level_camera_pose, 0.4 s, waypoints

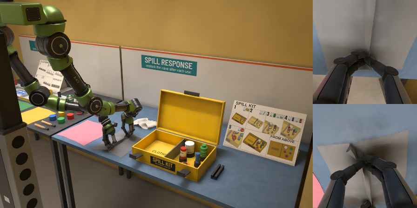R -201 889 1657, 0 100 0, 84 0 -54, 0, tips 0 -8 145, 12 4 146, -12 4 146. L -298 888 1506, 2 100 -1, 84 -2 -54, 0, tips 0 7 145, 12 -4 146, -12 -5 147. Base. Camera 1736, 0 38 93, 100 1 0
R450722664500600500584500446000t500500500i500500500m500500500 L426722627502600499584498446000t500500500i500500500m500500500 B500500500

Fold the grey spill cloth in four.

R450719664500600500584500446000t500520489i500485492m500484492 L426718626504600498584495446000t500478488i500516492m500517491
